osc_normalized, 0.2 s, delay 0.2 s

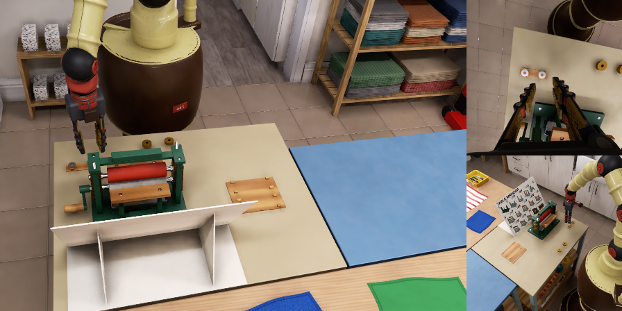R 338 -397 96, -6 3 -100, 18 98 2, 39. Base. Camera 1307 -782 1017, -53 51 -68, 62 78 11

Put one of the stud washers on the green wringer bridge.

[-0.009, -0.001, -0.056, -0.005, 0.001, -0.041, 0.41, 0.000, 0.000, 0.000]
